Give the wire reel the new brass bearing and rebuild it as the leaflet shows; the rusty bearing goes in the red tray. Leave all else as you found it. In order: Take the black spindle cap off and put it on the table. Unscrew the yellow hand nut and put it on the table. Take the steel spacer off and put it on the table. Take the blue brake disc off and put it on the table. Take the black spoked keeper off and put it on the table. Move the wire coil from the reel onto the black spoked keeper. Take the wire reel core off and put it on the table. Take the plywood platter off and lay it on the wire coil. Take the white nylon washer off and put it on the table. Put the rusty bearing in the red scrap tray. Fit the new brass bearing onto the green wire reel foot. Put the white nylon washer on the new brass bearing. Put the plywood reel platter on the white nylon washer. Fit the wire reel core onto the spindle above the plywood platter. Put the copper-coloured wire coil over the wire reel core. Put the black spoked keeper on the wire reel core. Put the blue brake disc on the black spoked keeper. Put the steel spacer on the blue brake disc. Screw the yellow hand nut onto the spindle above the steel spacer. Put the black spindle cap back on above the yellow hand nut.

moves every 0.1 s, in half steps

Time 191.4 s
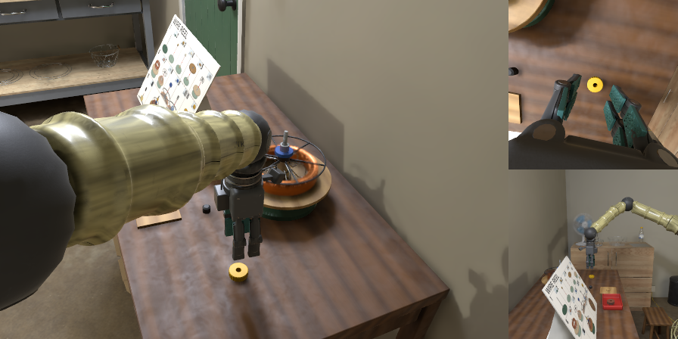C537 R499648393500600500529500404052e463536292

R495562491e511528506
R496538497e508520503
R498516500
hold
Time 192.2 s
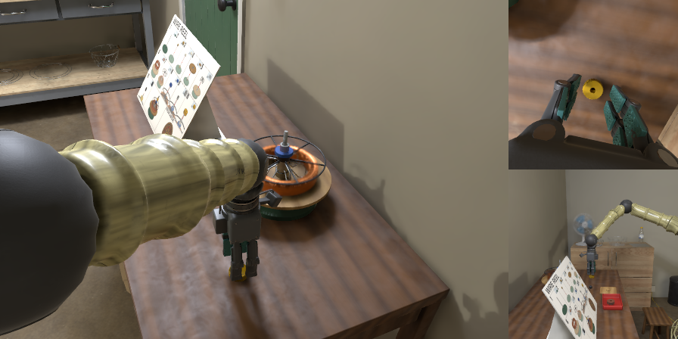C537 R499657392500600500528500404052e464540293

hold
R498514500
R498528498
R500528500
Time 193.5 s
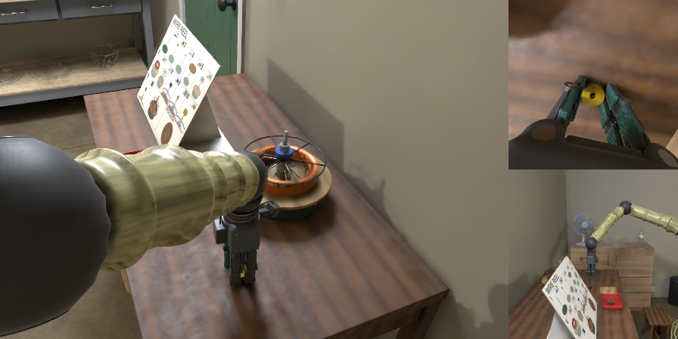C537 R499664392500600500528500404034e465542295

hold
hold
hold
R500480500
R500458502
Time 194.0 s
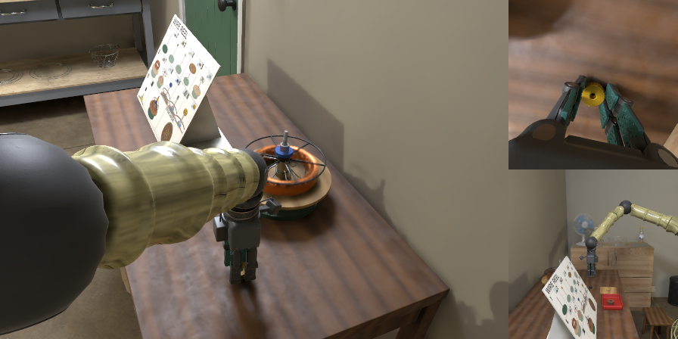C537 R499661392500600500528500404034e465542295

R501430508e490476486
R504412517e489472490
R508406529500502500500e487468506
R510408542e487468522
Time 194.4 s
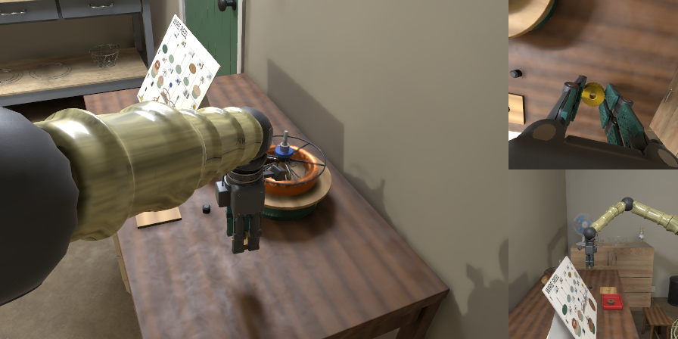C537 R500642397500600501528501404034e462535293

R515414551e491472537
R518420559e491476547
R519428565500502500500e492480557
R520432572e493486564
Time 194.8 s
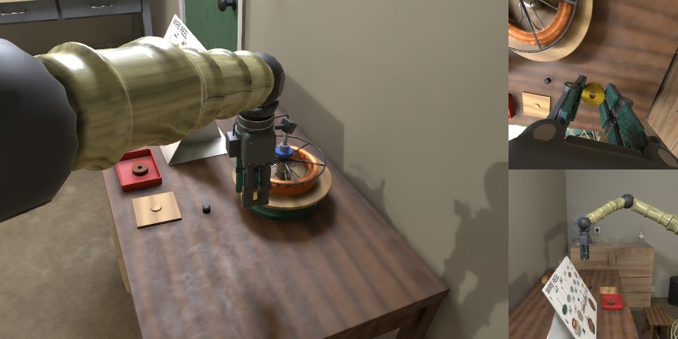C537 R504625410499600500527500404034e460530303

R523436576
R523444578500502500500
R524448582
R524452584500502498500
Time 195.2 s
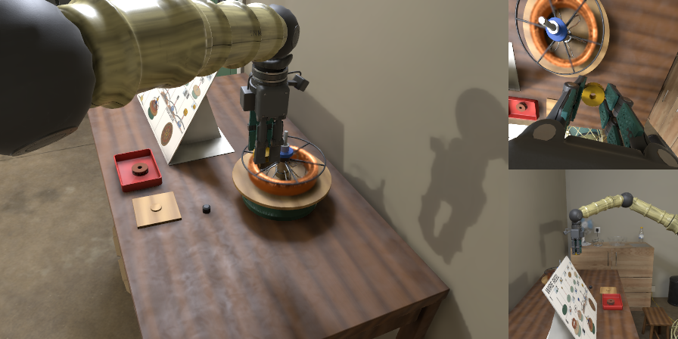C537 R510613428499600500526500403034e458529320

R526460587
R525466589500502498500e486524597
R527476591500502498500e485536601
R526488587
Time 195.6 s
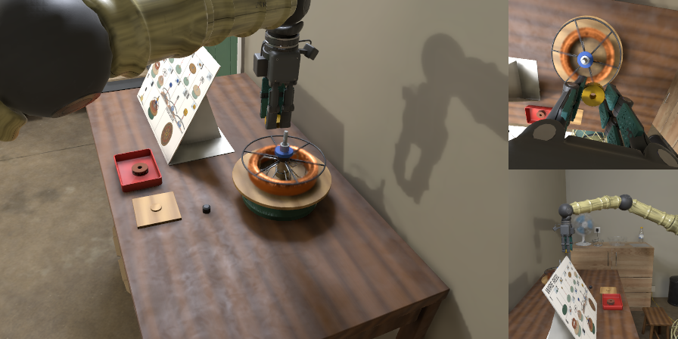C537 R515606447499600500525500403034e454534343

R519506561
R511520536
R506520513
R502516502
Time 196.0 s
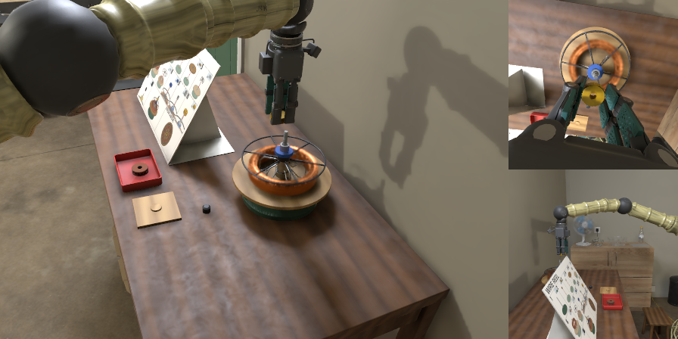C537 R518609454500600500524500403034e452540354

R498510500
R498506500500502500500
hold
hold
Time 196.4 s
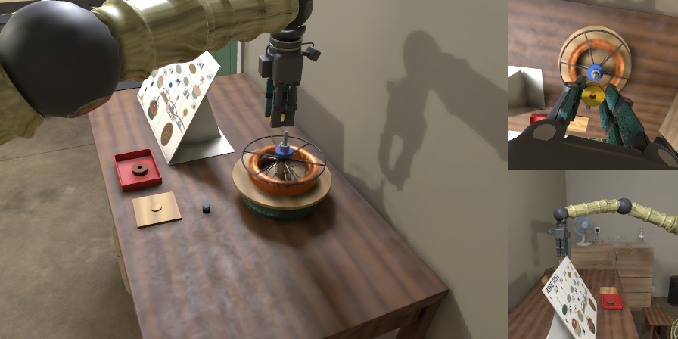C537 R518611454500600500524500403034e452541354

hold
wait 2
R508506503
R518516505
R521526505
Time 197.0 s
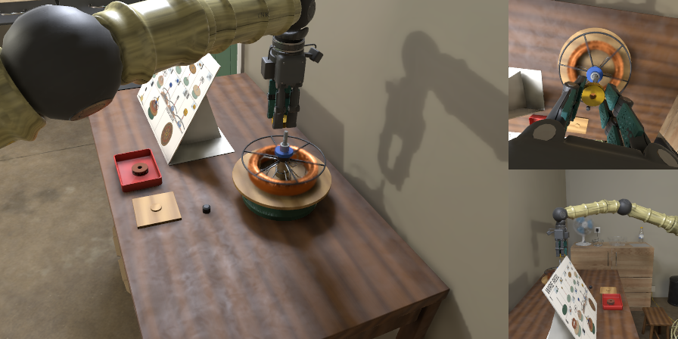C537 R520612455499600500524500403034e452543356

R520530503
R510524501
R502516500
R498512500
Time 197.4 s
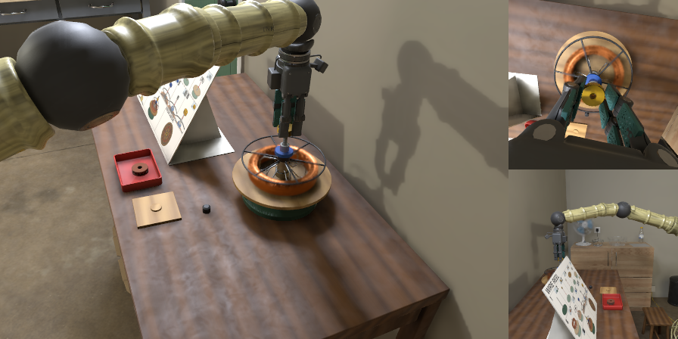C537 R522618455500600500524500403034e453547358

R498510500
hold
hold
R498498500
hold
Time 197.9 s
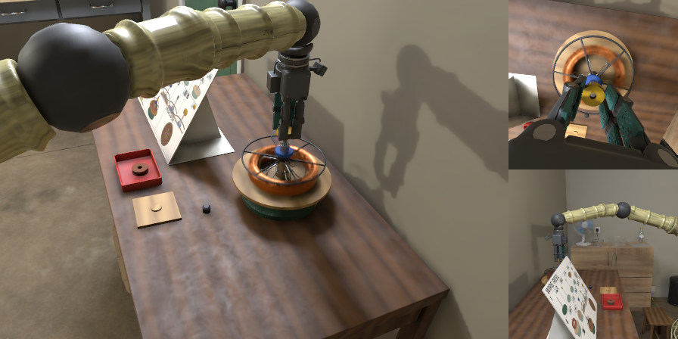C537 R522619456500600500524500403034e453548358

R498500500
R498510500
R498520500
R500524500
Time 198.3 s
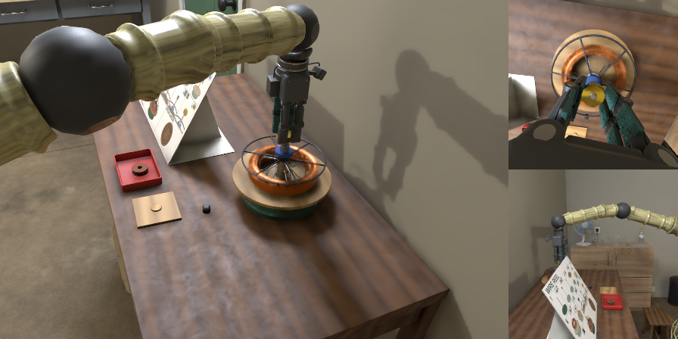C537 R522623456500600500524500403034e453548358

R500522500500504500500
R498512500500528500500
R498506500500556500500e498498500
R498506500500580500500
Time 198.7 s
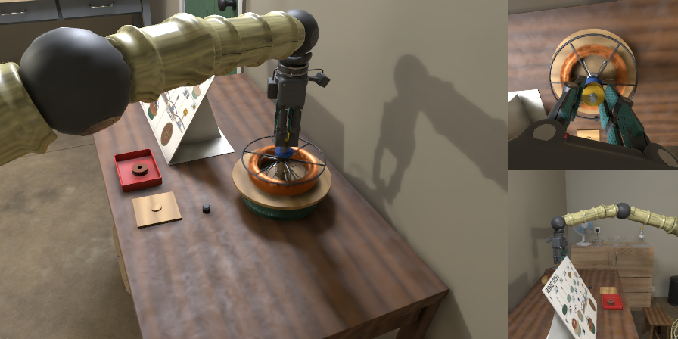C537 R522624456500600500494500400034e453549359

R498506500500596500500
R498506500500602500500
R498506502500602500500e495494509
R498506502500604502500
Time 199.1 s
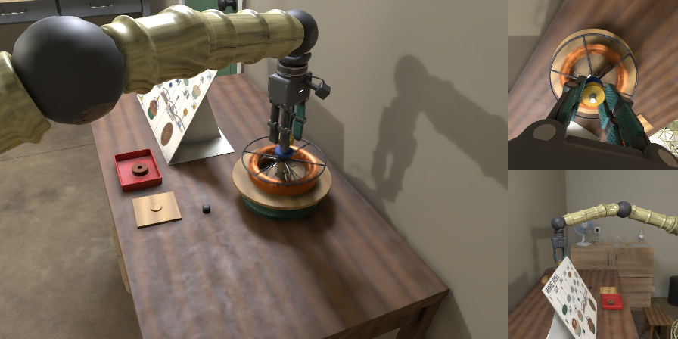C537 R522624455500600500426500432034e451547360

R500506502500604502500
R500506502500604500500
R500506502500604500500
R500506502500604500500
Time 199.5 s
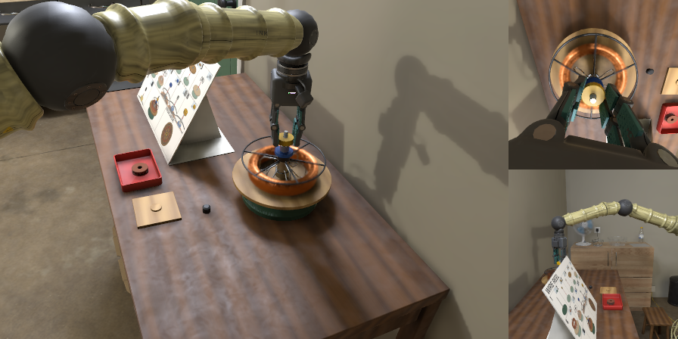C537 R522624455500600500400500505034e449544363

R500506502500602500500e492494513
R500506502500602502500
R500506502500604502500
R500506502500604500500
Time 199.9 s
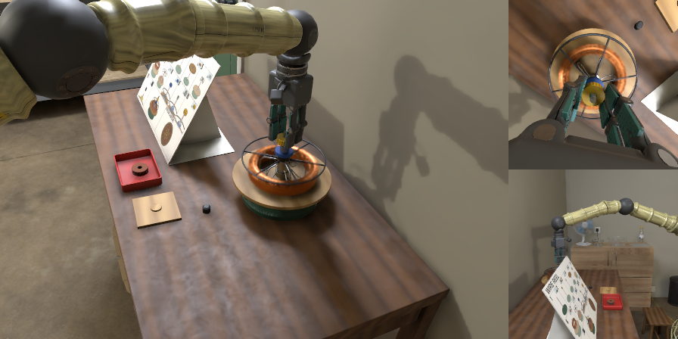C537 R522624455500600500433500574034e446542366

R500506502500604500500
R500506502500604500500
R502506502502602500500
R500506502502602500500e490494513
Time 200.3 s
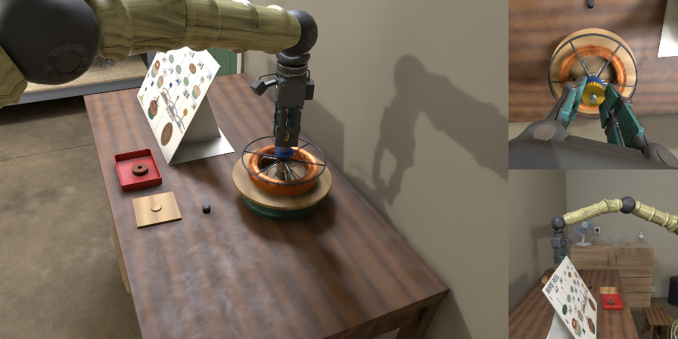C537 R522624455500600500505500600034e443539370

R500504502502604500500
R500504502502604500500
R500504502500604500500
R500504502500604500500
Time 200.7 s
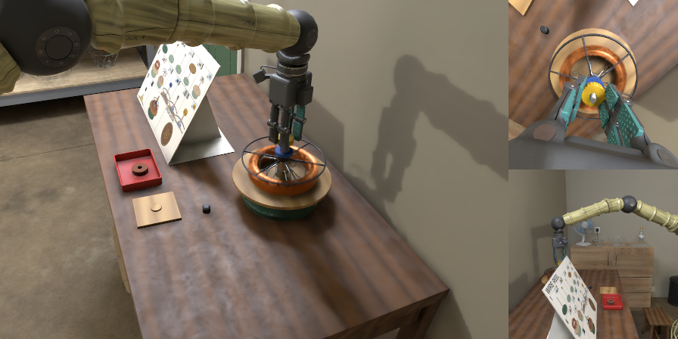C537 R522624455500600500575500567034e439538374

R500504502500604500500e488498512
R500504500500602500500
R500504500502600500500
R498504502500588500500
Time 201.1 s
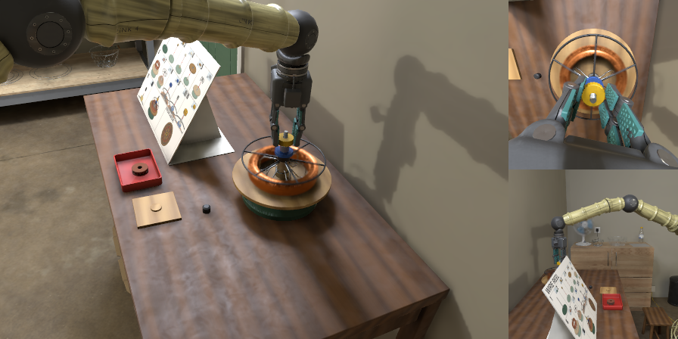C537 R522625455500600500600500497034e436537377

R498506502500570500516
R498504502500540500500
R500502500500514500500
hold
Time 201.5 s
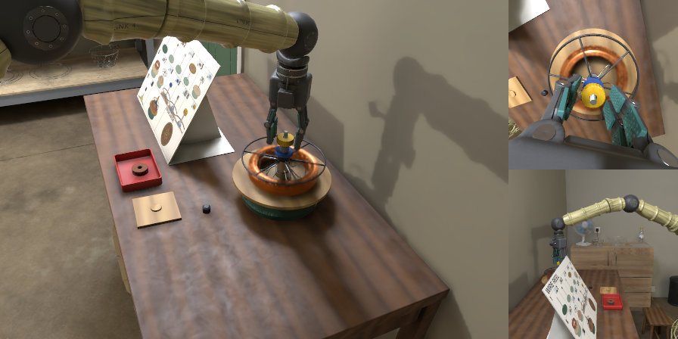C537 R522625455500600500596500472050e435537379

R498498500
hold
hold
hold
hold
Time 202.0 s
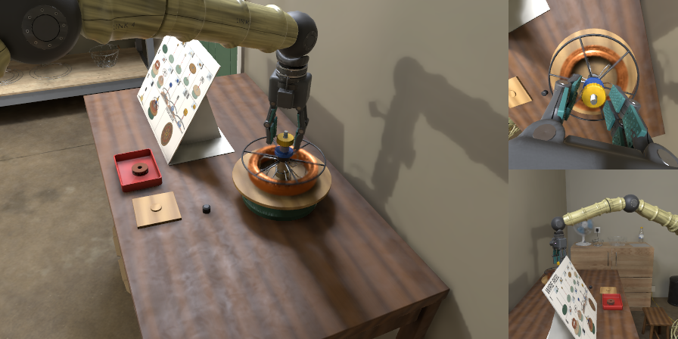C537 R522625455500600500596500472050e435537379

R500500500500472500500
R500498500500442500500
R500498500500420500500
R500500500500404498500
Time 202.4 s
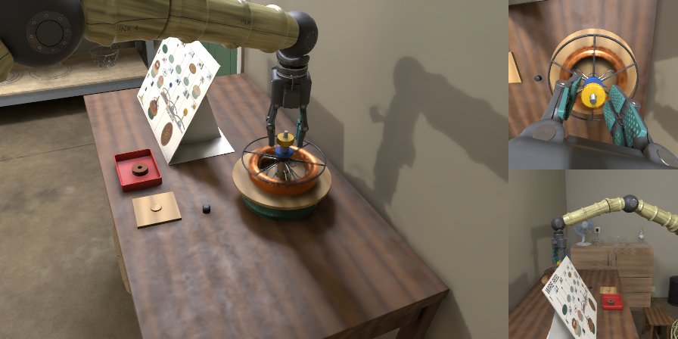C537 R522625456499600500599501510050e436538377

R500500498500398498500
R498498500498398500500e519506479
R498498500498398500500
R500500500500398500500
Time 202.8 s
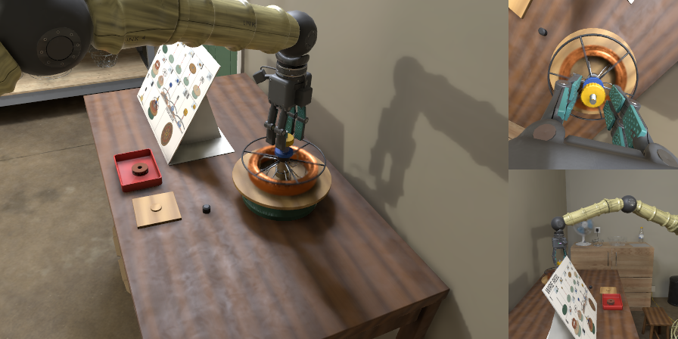C537 R522625455500600500563500578050e440538373

R500500500500398500500
R500500500500400500500
R498500500500400500500
R500500500500398500500
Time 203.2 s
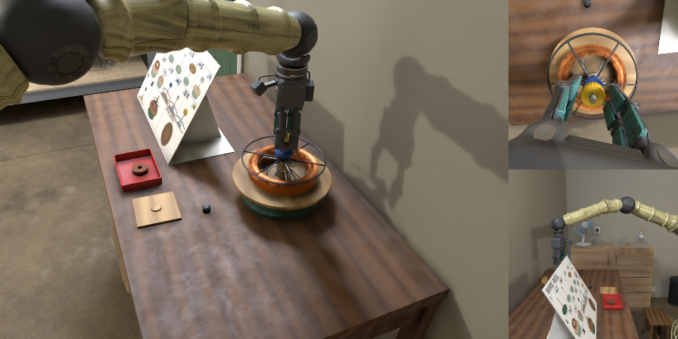C537 R522625456500600500490500599050e443540369

R500500500500398500500e519514481
R498500500500398500500
R500500500500398500500
R498498500500398498500
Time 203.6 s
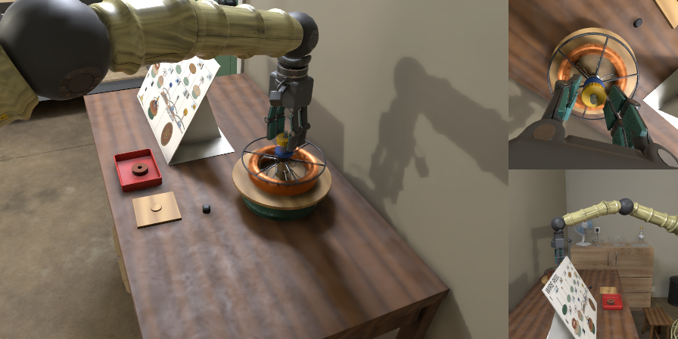C537 R522625455500600500422500562050e447542366

R498500500500398498500
R500498500500398500500
R500500500500398500500e516518486
R498502500498398500500
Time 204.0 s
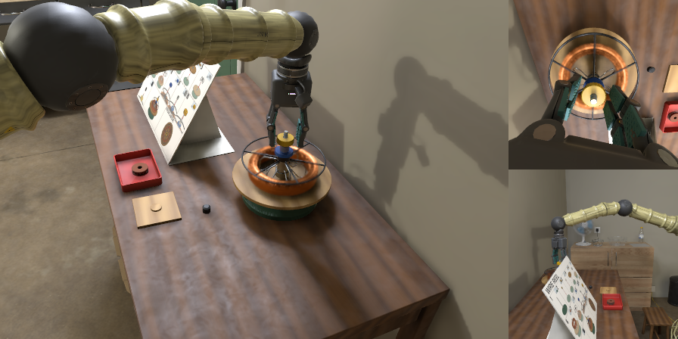C537 R522625456500600500401500489050e449544363

R498500500500398500500
R498498502500398500500
R500498500500398498500
R500500500500398500500e510514487
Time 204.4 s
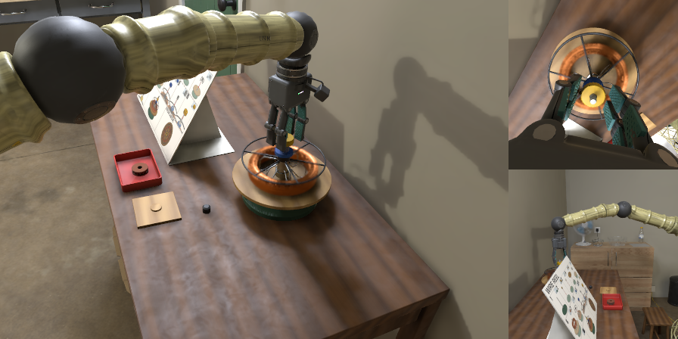C537 R522625456500600500438500422050e451547360

R498500500500398500500
R500502500500402500500
R500498502500414500500
R498498500500432500500e507510491
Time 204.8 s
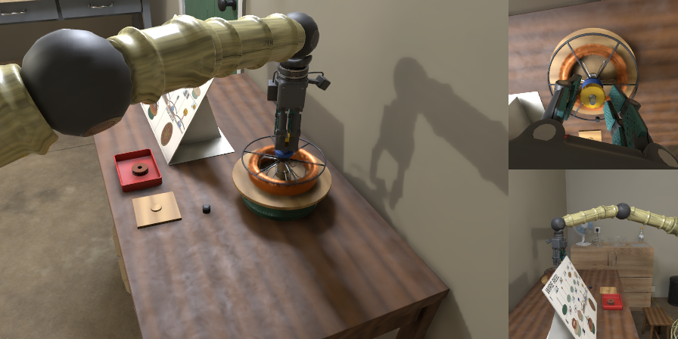C537 R523625456500600500507500400050e453550359

R498498500500462500500
R500500498500488500500
hold
R498500502500500500476
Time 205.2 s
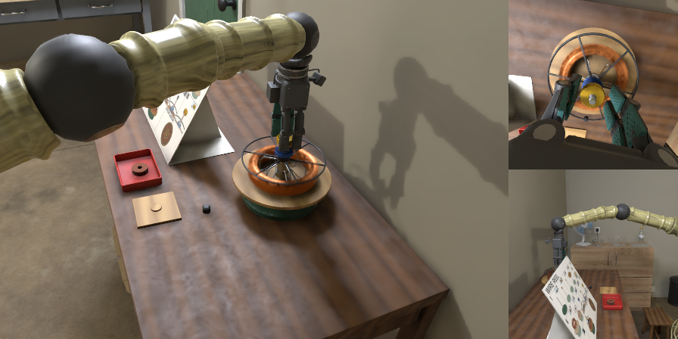C537 R522625455499600500524500403050e454550358

hold
hold
R500498500
hold
hold
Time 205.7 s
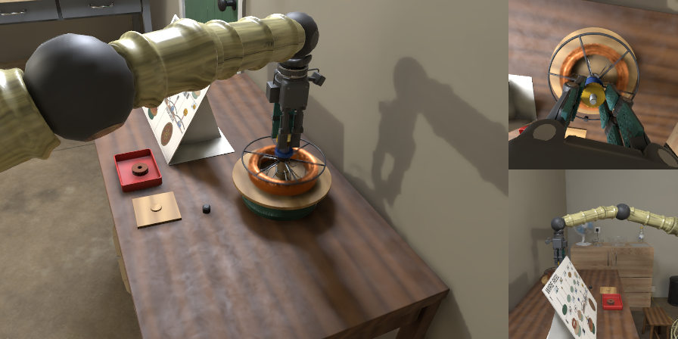C537 R522625456499600500524500403034e454551358

R500498500500530498500
R500498500500560500500
R500498500500582500500
R500498500500596500500
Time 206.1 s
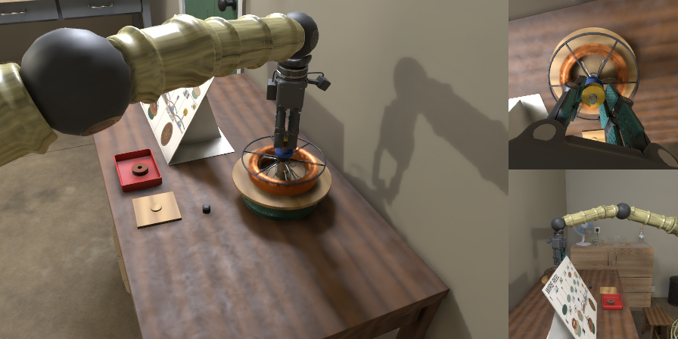C537 R522625456500600500485500401034e453549359

R500498500500602500500e493490507
R500498500500602500500
R500498500500602500500
R500498500500602500500
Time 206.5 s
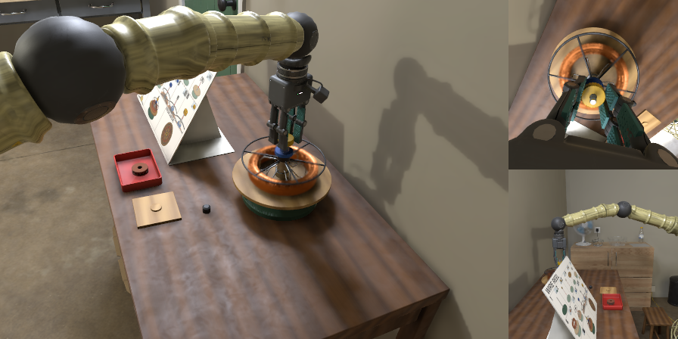C537 R522625456500600500419500441034e451546361

R500498500500602500500e491490509
R500498500500602500500
R500498500500602500500
R500498500500602500500
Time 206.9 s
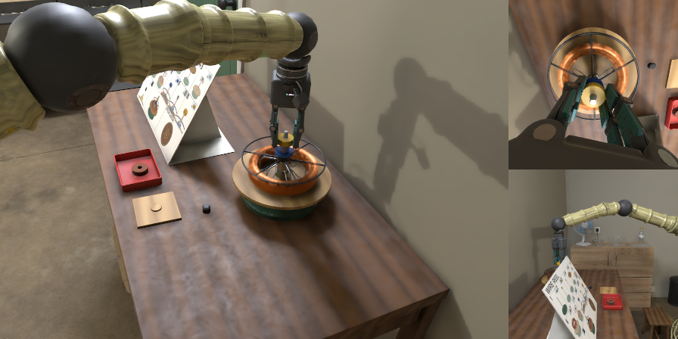C537 R522625455500600500401500515034e448544364

R500498500500602500500
R500498500500602500500e490492511
R500498500502602500500
R500498500502602500500
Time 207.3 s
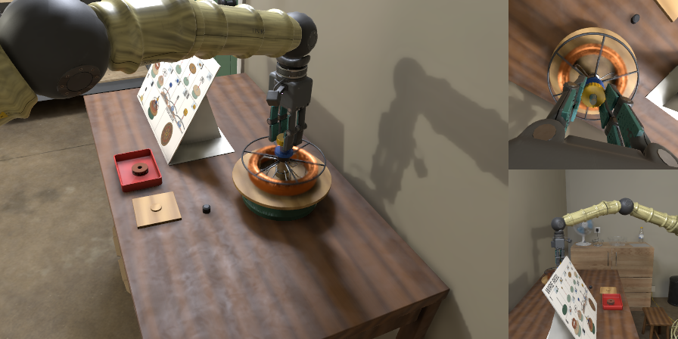C537 R522626455500600500441500581034e446541366

R500498500502602502500
R500498500502602500500
R500498500502602500500
R500498502502602500500
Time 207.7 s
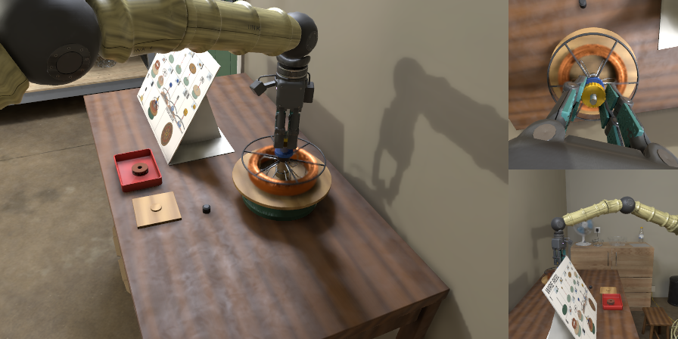C537 R522626455500600500516500599034e442539370

R500498502500602500500e486496512
R498498502500602500500
R500498500502602500500
R500498500500602500500
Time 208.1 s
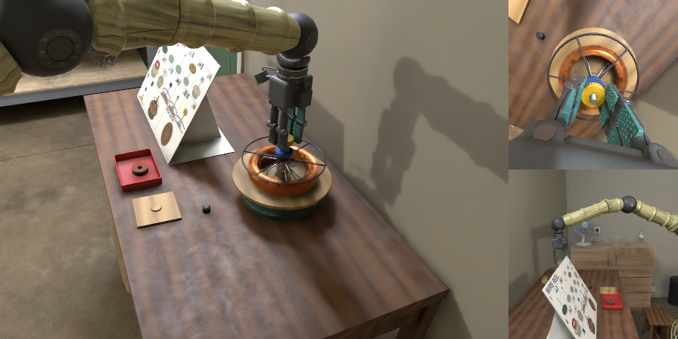C537 R522626455499600500581501559034e439538374

R498498502500602500500
R498498502500600500500
R498498502500588500500
R498498502500568500515
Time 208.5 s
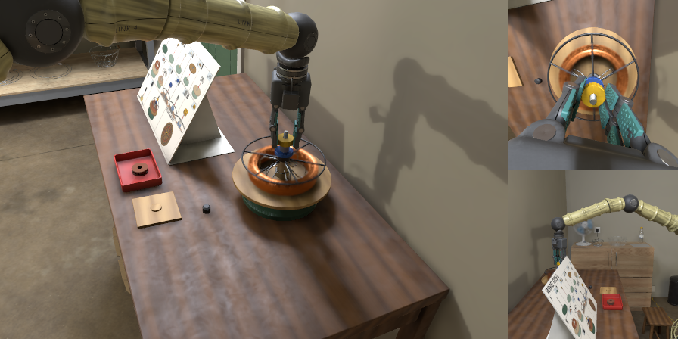C537 R522626455500600500599500488034e435538378

R500498502500538500500
hold
R500498498500502500500
hold
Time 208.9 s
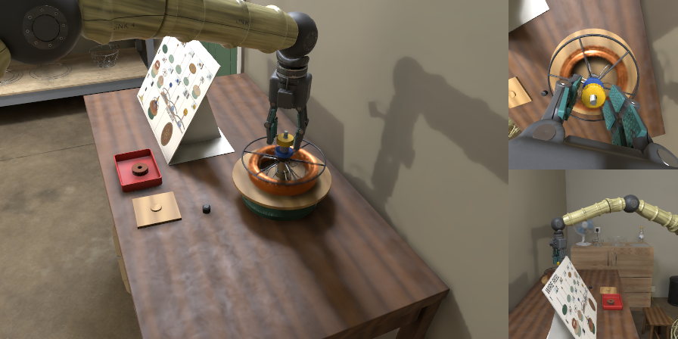C537 R522626456500600500596500471050e434538380

hold
hold
R498500500500472500500e508498489
R498500500500440500500
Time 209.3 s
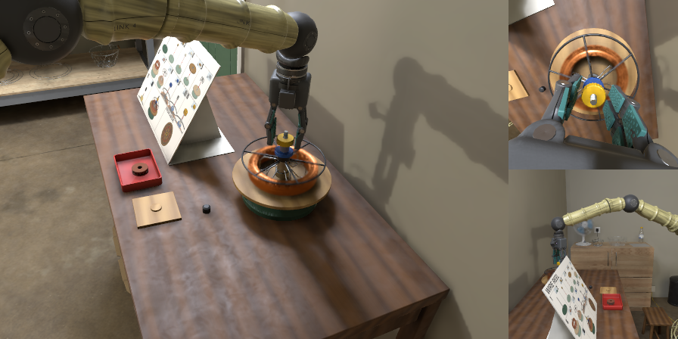C537 R522625455500600500599500486050e435537379

R500500500500418500500
R500500500500406498500
R500498500500400498500
R498498500500398500500
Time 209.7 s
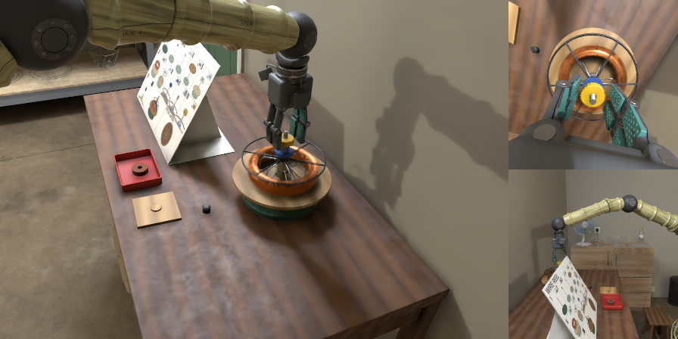C537 R522625455500600500583500556050e438537375

R498500500500398500500e522508477
R500500500500398500500
R500500500498398500500
R498498500498400500500
